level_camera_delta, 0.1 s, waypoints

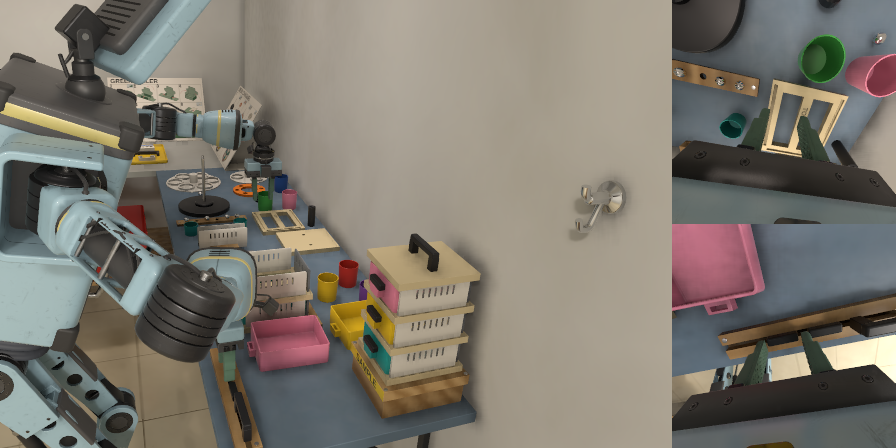R -167 698 882, 0 100 0, 35 0 -94, 48. L -195 654 1687, -1 100 0, 94 1 34, 40. Base. Camera 738, 3 40 92, 100 -6 0

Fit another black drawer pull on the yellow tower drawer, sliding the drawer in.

R500510500500499501500 L500499500499501500500 B500500500
